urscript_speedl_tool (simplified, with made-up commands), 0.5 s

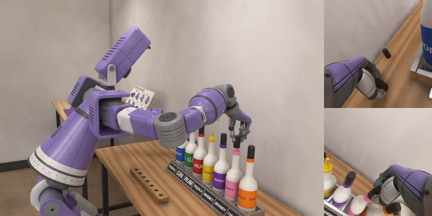R 315 382 1162, 0 100 0, 89 0 46, 18, tips 15 28 124, 24 61 125, 7 62 126, -10 43 56. L 180 660 1701, 0 100 0, -100 0 7, 34, tips 15 -22 125, 24 -71 125, 6 -71 126, -10 -40 66. Base. Camera 703, 0 22 98, 100 -2 0

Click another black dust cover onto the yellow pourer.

right: speedl(in_tool([-0.001, 0.000, 0.022, 0.00, 0.00, 0.00]), a=5)
right: rq_move(247)
right: set_thumb([0.000, 0.000, 0.000])
right: set_index([0.000, 0.000, 0.000])
right: set_middle([0.000, 0.000, 0.000])
right: set_ring([0.000, 0.000, 0.000])
left: speedl(in_tool([0.001, 0.001, 0.007, 0.00, 0.00, 0.00]), a=5)
left: rq_move(212)
left: set_thumb([0.000, -0.014, 0.000])
left: set_index([0.000, 0.016, 0.000])
left: set_middle([0.000, 0.020, 0.000])
left: set_ring([0.000, 0.000, 0.000])
set_base([0.000, 0.000, 0.000])
